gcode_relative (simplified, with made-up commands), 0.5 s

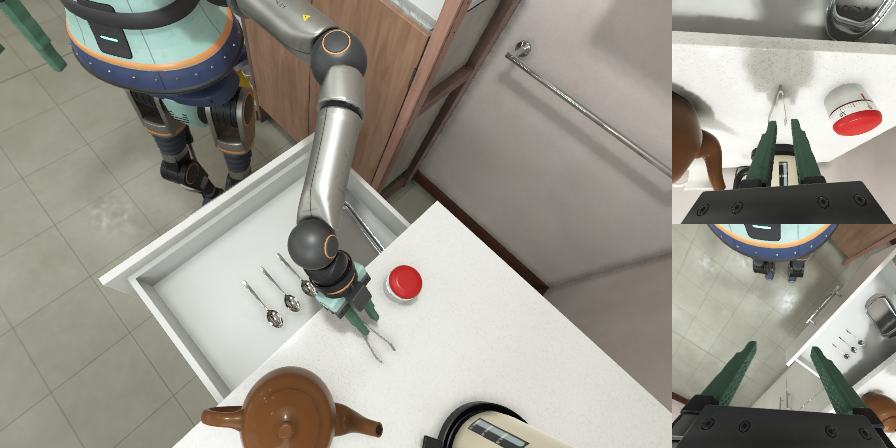R 342 62 451, 0 0 -100, 0 100 0, 80. L 543 636 212, 24 54 -81, -91 42 1, 20. Camera 628 536 804, -40 0 -92, -23 97 10

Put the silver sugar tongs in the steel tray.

T2 G91 G1 X9.6 Y28.8 Z-24.9 A0.4 B-0.6 C0.5 S20.2
